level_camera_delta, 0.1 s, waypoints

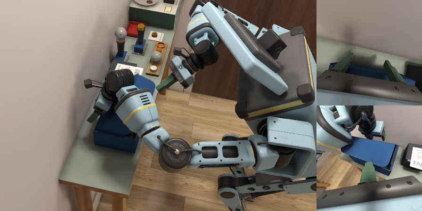R 74 909 871, -75 58 -32, -40 0 92, 0. L -164 1004 833, -47 88 9, 19 0 98, 90. Base. Camera 1093, 6 76 65, 100 -7 0

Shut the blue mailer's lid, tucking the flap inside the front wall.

R492492483500501500500 L500502500500501500500 B500500500
